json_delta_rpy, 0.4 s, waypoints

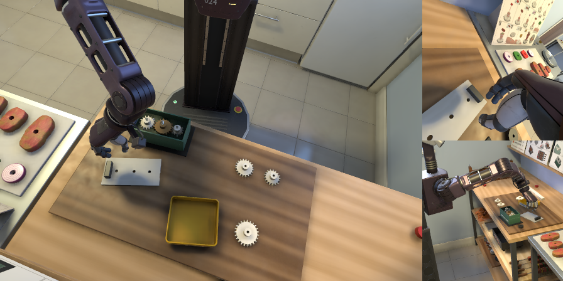R 563 -214 92, -4 12 -99, 27 -95 -13, 26, tips 13 20 105, 20 58 106, 5 58 105, -8 34 55, -18 33 50. Base. Camera 818 -14 665, -48 4 -88, -8 99 9

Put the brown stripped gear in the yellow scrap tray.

{"arm": {"position": {"x": -76.4, "y": 72.0, "z": 31.1}, "rotation": {"roll": -5.4, "pitch": -1.7, "yaw": 22.0}, "thumb": {"thumb_x": 0.1, "thumb_y": -0.2, "thumb_z": 0.0}, "index": {"index_x": 0.0, "index_y": 0.6, "index_z": 0.0}, "middle": {"middle_x": -0.2, "middle_y": 0.6, "middle_z": -0.3}, "ring": {"ring_x": 0.0, "ring_y": 0.1, "ring_z": 0.0}, "little": {"little_x": 0.2, "little_y": 0.0, "little_z": 0.1}}, "base": {"forward": -0.1, "left": 0.1, "turn_left": 0.0}}
